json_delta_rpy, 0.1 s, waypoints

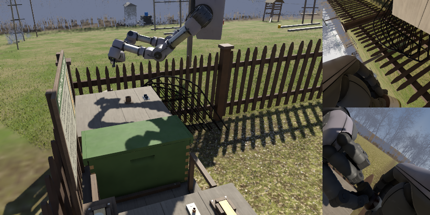R 715 -20 245, 24 31 -92, 67 63 39, 26, tips 17 26 124, 22 67 125, 5 66 125, -12 43 55, -28 40 51. L 685 5 252, 73 -57 -37, 66 72 21, 8, tips 17 -35 123, 21 -53 123, 5 -62 126, -12 -41 58, -27 -37 54. Base. Camera -51 1675 783, 20 -86 -47, -98 -22 -1

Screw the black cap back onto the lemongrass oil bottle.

{"right": {"position": {"x": 0.0, "y": -0.1, "z": -1.0}, "rotation": {"roll": -3.0, "pitch": 2.4, "yaw": 1.6}, "grip": 0.12, "thumb": {"thumb_x": 2.6, "thumb_y": 36.2, "thumb_z": -15.0}, "index": {"index_x": -2.0, "index_y": -20.0, "index_z": -6.9}, "middle": {"middle_x": 0.0, "middle_y": -18.0, "middle_z": -8.0}, "ring": {"ring_x": 0.1, "ring_y": 0.0, "ring_z": -0.1}, "little": {"little_x": 0.2, "little_y": 0.1, "little_z": -0.1}}, "left": {"position": {"x": -0.8, "y": -0.5, "z": 0.6}, "rotation": {"roll": 8.5, "pitch": -5.3, "yaw": -4.4}, "grip": 0.00, "thumb": {"thumb_x": 0.0, "thumb_y": -5.5, "thumb_z": -2.0}, "index": {"index_x": 0.0, "index_y": 1.0, "index_z": -0.5}, "middle": {"middle_x": 0.0, "middle_y": 4.5, "middle_z": -1.0}, "ring": {"ring_x": 0.2, "ring_y": 0.4, "ring_z": 0.3}, "little": {"little_x": 0.0, "little_y": 0.0, "little_z": -0.8}}, "base": {"forward": -0.1, "left": 0.3, "turn_left": 0.0}}
